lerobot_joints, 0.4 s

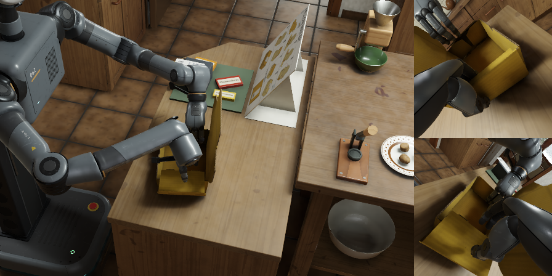R joints 63 51 -51 83 107 -77 -64, 614 -126 906, 6 -1 -100, -19 98 -2, 46, tips 17 16 124, 26 78 125, 6 78 124, -15 78 121. L joints 35 33 -28 96 69 -78 -40, 587 88 829, 5 -1 -100, -19 98 -2, 5, tips 16 -38 122, 25 -59 123, 6 -60 124, -14 -60 121. Torso joints 596. Base. Camera 861 -1195 2179, -12 69 -72, 98 21 4
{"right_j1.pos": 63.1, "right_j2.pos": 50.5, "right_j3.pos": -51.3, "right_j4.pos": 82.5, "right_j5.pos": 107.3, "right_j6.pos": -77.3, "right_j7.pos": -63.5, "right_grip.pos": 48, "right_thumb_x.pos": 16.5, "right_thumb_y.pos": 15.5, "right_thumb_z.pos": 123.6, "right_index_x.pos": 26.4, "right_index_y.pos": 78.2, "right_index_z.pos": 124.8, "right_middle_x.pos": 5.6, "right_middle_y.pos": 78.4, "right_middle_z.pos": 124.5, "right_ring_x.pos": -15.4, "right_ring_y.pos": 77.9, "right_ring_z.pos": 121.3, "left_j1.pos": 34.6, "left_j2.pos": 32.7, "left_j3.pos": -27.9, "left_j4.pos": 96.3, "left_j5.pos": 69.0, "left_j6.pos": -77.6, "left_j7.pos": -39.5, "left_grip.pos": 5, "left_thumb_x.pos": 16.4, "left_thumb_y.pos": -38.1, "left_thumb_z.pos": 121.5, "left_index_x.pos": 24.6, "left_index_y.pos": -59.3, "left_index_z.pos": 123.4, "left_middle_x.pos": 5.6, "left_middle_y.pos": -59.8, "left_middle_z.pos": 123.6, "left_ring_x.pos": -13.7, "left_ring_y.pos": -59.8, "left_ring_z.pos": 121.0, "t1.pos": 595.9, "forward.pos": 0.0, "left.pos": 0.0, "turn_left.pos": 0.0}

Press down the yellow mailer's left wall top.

{"right_j1.pos": 59.3, "right_j2.pos": 55.8, "right_j3.pos": -52.9, "right_j4.pos": 107.1, "right_j5.pos": 98.3, "right_j6.pos": -66.6, "right_j7.pos": -44.5, "right_grip.pos": 48, "right_thumb_x.pos": 16.6, "right_thumb_y.pos": 15.0, "right_thumb_z.pos": 123.7, "right_index_x.pos": 26.8, "right_index_y.pos": 78.0, "right_index_z.pos": 124.8, "right_middle_x.pos": 5.6, "right_middle_y.pos": 78.1, "right_middle_z.pos": 124.0, "right_ring_x.pos": -15.8, "right_ring_y.pos": 78.7, "right_ring_z.pos": 121.2, "left_j1.pos": 34.4, "left_j2.pos": 32.6, "left_j3.pos": -28.1, "left_j4.pos": 95.7, "left_j5.pos": 68.9, "left_j6.pos": -77.3, "left_j7.pos": -39.7, "left_grip.pos": 0, "left_thumb_x.pos": 18.0, "left_thumb_y.pos": -45.9, "left_thumb_z.pos": 118.9, "left_index_x.pos": 24.6, "left_index_y.pos": -54.7, "left_index_z.pos": 121.9, "left_middle_x.pos": 5.6, "left_middle_y.pos": -57.3, "left_middle_z.pos": 122.8, "left_ring_x.pos": -13.8, "left_ring_y.pos": -57.8, "left_ring_z.pos": 120.3, "t1.pos": 595.6, "forward.pos": 0.0, "left.pos": 0.0, "turn_left.pos": 0.0}
